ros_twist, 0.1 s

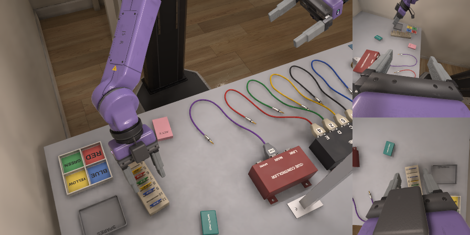R 671 -422 140, 51 4 -86, 8 -100 0, 60. L 543 33 321, -6 -87 -48, -100 4 5, 94. Camera 941 -494 780, -50 28 -82, 47 88 1

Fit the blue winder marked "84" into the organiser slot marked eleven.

right_twist: {linear: {x: -0.042, y: -0.006, z: 0.057}, angular: {x: 0.00, y: 0.00, z: 0.00}}
right_gripper: {position: 0.060}
left_twist: {linear: {x: 0.000, y: 0.000, z: 0.000}, angular: {x: 0.00, y: 0.00, z: 0.00}}
left_gripper: {position: 0.094}
